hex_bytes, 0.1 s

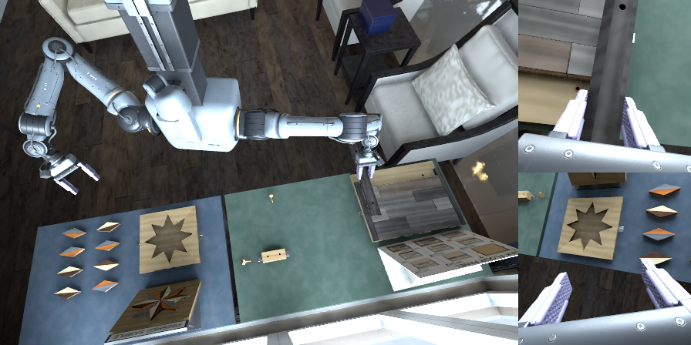R -735 989 404, 42 82 -39, -85 20 -48, 94. L 474 1236 528, 7 87 -50, -99 0 -14, 47. Base. Camera 1331, -3 91 41, 100 4 0

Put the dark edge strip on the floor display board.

8008008008008008000008067947FE8717F073B9C7800800800
